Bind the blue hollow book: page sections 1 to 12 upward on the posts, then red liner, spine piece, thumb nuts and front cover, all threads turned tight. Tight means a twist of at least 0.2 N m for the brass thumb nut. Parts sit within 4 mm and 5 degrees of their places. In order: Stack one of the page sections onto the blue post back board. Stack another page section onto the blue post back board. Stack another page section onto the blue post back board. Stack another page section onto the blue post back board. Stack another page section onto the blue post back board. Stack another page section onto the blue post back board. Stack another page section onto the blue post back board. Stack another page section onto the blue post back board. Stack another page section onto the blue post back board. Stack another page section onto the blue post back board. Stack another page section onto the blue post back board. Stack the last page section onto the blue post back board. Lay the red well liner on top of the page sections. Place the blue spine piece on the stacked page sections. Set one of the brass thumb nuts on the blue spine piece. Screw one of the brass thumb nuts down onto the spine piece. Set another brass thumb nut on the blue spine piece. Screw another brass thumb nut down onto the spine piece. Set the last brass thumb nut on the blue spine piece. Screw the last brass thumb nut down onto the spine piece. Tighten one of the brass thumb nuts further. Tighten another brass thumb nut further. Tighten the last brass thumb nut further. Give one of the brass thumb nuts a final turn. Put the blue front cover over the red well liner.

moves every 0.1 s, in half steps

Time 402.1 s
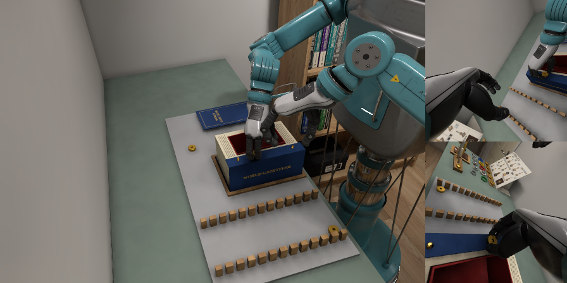C539 R528656426500600500455501411017t515530624i524561625m507562625e544624519 L539611384500600500599500484046t515484624i524423625m507423625e617593341

R498504501500592500500
R498504501500596500500
R498504501502598501500e524512434
R498502501502596501500
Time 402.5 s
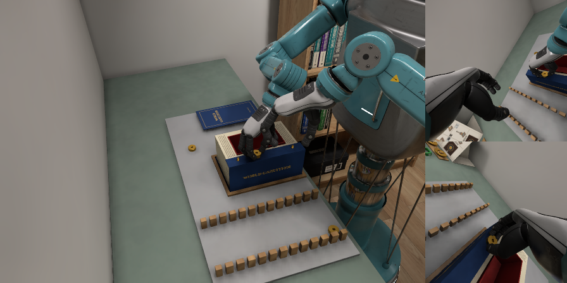C539 R528656426501600500408501460017t514529624i524560625m507562625e549628509 L539611384500600500599500484046t515484624i524423625m507423625e617593341

R498502501501584502500e522496436
R499502502501564502500t503521493i498493498e511484451
R499502502502536501500
R499502502500514500500t504522493
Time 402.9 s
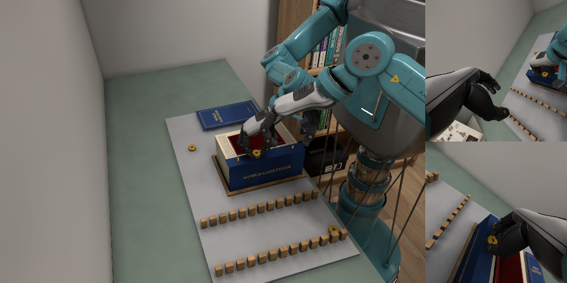C539 R528656426500600500400500498017t515530624i524561625m507562625e551626498 L539611384500600500599500484046t515484624i524423625m507423625e617593341

Rt503520493i499494498m499490496
Rt503522493i498493498m499489496
Rt502517495i499494498m499492497
R498502499t500506499i499498500m500497499e493492502
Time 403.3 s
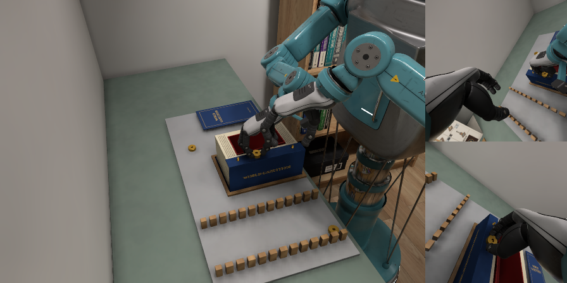C539 R528656426500600500400500498017t515530624i524561626m507562625e552626498 L539611384500600500599500484046t515484624i524423625m507423625e617593341

R498500499500494500500t500499500i500501500m500501500e486484506
R498500501500480500500t500499500e479482521
R498500501500462500500t500499500i500502500m500502500
R500500500501430498500t500499500i500503500m500503500
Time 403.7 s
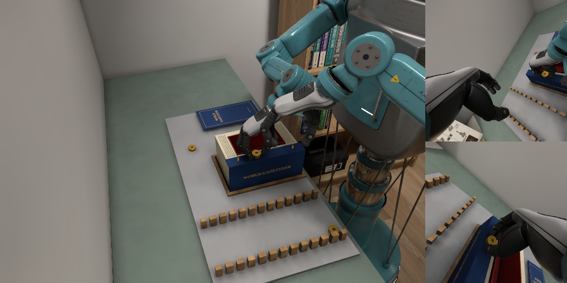C539 R528656426500600500402500478022t516526625i524563626m507564625e548624502 L539611384500600500599500484046t515484624i524423625m507423625e617593341

R500500500501404498500t499496500i500507500m500506500
R500498500500392500500t499493500i500508500m500507500e467482582
R500498500498390499500t500495500
R500498500498394499500t500498500
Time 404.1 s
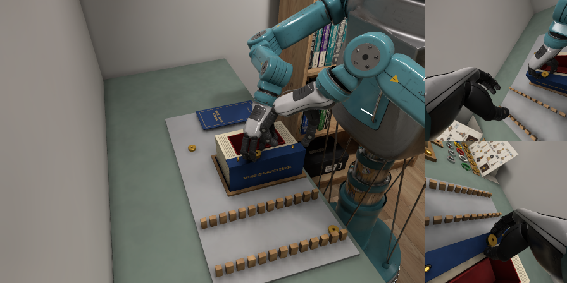C539 R528656427500600501445501416035t515521625i524571626m507571625e542620517 L539611384500600500599500484046t515484624i524423625m507423625e617593341

R500498500498400499500
R500498500498404499500t500501500
R499498498499408498500
R499496498499408498500
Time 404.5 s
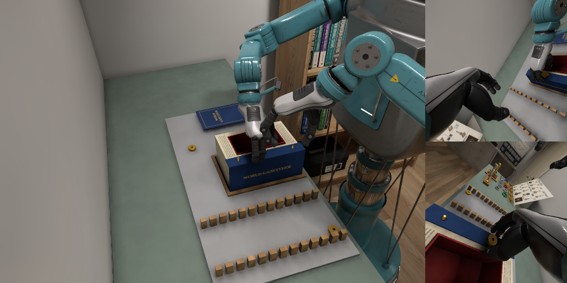C539 R528656427500600501512501401035t515522625i524572626m507571625e539615519 L539611384500600500599500484046t515484624i524423625m507423625e617593341

R499498498498406499500
R501498498498406499500
R502500499498410499500
R501498498500426500500
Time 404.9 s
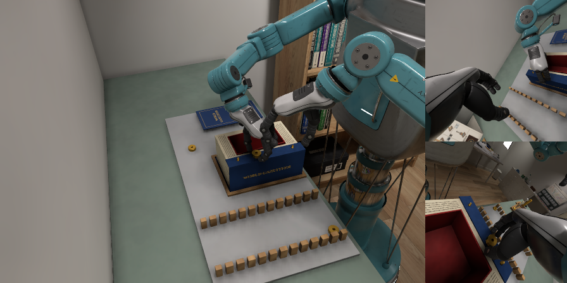C539 R528656426500600500570500429035t515522625i524572626m507571625e541611505 L539611384500600500599500484046t515484624i524423625m507423625e617593341

R500500500500444500500t500503500i500496500m499497500e516464434
R500500500499468502500t500509500i500490500m499491500
Rt500512500i500487500m500488500
Rt500503499i500497499m500499499e496490499
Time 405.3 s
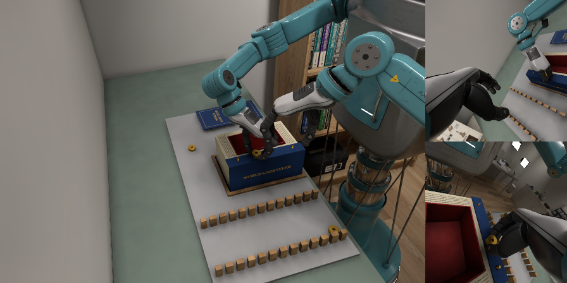C539 R528656426500600500583500444019t515528625i524563626m506563626e543606496 L539611384500600500599500484046t515484624i524423625m507423625e617593341

R498500501502502501500t501508497i499497498m500499498
R498500501502504501500t502516495i498494497m500496497
R500500500500508500500t502519494i498490497m500492497e494496513
R500500500500526500500e485502537
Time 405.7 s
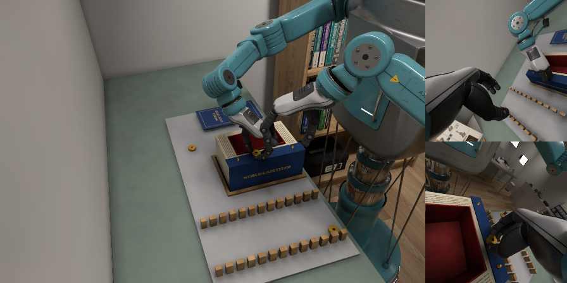C539 R527656426500600500580501440018t515531624i524564625m507563624e542605497 L539611384500600500599500484046t515484624i524423625m507423625e617593341

R500500500500548500500t502518494i499489496m499492497
R500500500500570500500
R500500500498584499500
R500498500498592499500i498490497
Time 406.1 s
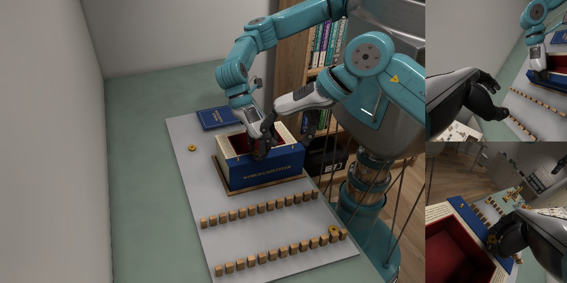C539 R527656427499600501538501408017t515531624i525563625m506563624e538608513 L539611384500600500599500484046t515484624i524423625m507423625e617593341

R500498500498592499500
R501500498498590499500e492482541
R501500498499588498500
R501500498499590498500
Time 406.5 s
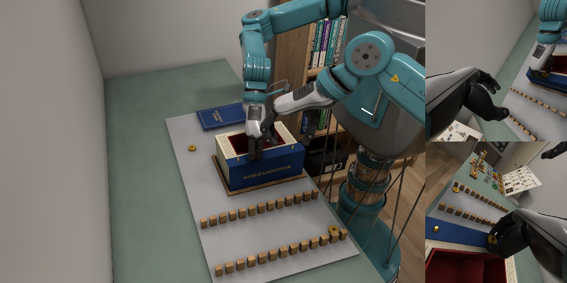C539 R528656427500600501474501403017t515531624i524563625m506562624e536605522 L539611384500600500599500484046t515484624i524423625m507423625e617593341

R499500498500596500500
R499498498500602500500e507508458
R499498498500608500500
R497500497500610500500
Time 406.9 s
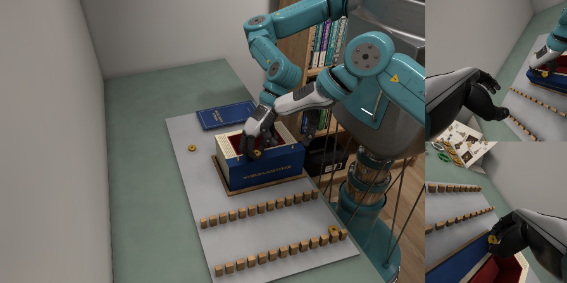C539 R528656426501600500415501447017t514530624i524562625m506562624e537608515 L539611384500600500599500484046t515484624i524423625m507423625e617593341

R496498499499608502500e527514412
R498498499501592502500
R498498499502570501500e522496436
R498498499502540501500
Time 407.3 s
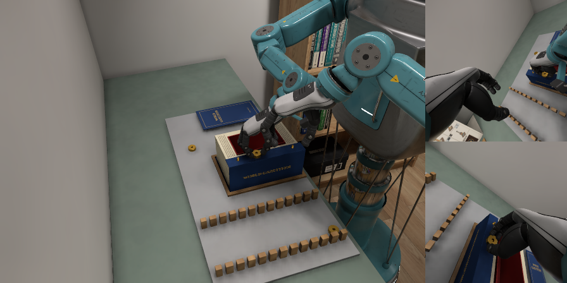C539 R528656426500600499400500503017t514530624i524562625m506562624e542610500 L539611384500600500599500484046t515484624i524423625m507423625e617593341

R498498501502516501500t504520494
hold
hold
Rt503516495i499493498m500494498
R496500499502496501500t501506498i499497499m500498499
